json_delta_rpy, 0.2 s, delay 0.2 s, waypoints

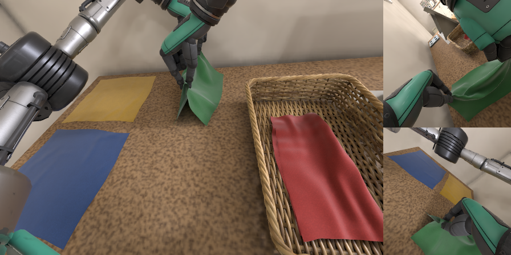R 531 190 898, 0 0 -100, -18 98 0, 0, tips 16 41 125, 20 53 126, 7 45 63, -10 43 56, -22 42 51. L 703 220 900, 7 0 -100, -18 98 -1, 0, tips 13 -38 126, 17 -50 125, 6 -45 63, -10 -43 56, -22 -42 51. Base. Head 22 28. Camera 243 34 1096, 59 33 -74, 35 -93 -14

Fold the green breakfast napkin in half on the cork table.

{"right": {"position": {"x": -1.4, "y": 0.5, "z": 15.6}, "thumb": {"thumb_x": 0.7, "thumb_y": 13.6, "thumb_z": -4.7}, "index": {"index_x": -0.1, "index_y": -14.8, "index_z": -5.5}, "middle": {"middle_x": 0.0, "middle_y": -0.2, "middle_z": 0.6}, "ring": {"ring_x": -0.4, "ring_y": -0.9, "ring_z": 0.0}, "little": {"little_x": 0.5, "little_y": -0.3, "little_z": 0.2}}, "left": {"position": {"x": -1.7, "y": 1.6, "z": 15.2}, "rotation": {"roll": 0.7, "pitch": -0.6, "yaw": 0.0}, "thumb": {"thumb_x": 2.9, "thumb_y": -20.5, "thumb_z": -6.4}, "index": {"index_x": 3.0, "index_y": 14.8, "index_z": -6.2}, "middle": {"middle_x": 0.0, "middle_y": 0.2, "middle_z": 0.0}, "ring": {"ring_x": -0.4, "ring_y": 0.4, "ring_z": -0.1}, "little": {"little_x": 0.7, "little_y": 0.9, "little_z": 0.6}}, "base": {"forward": 0.5, "left": 0.2, "turn_left": 0.0}}
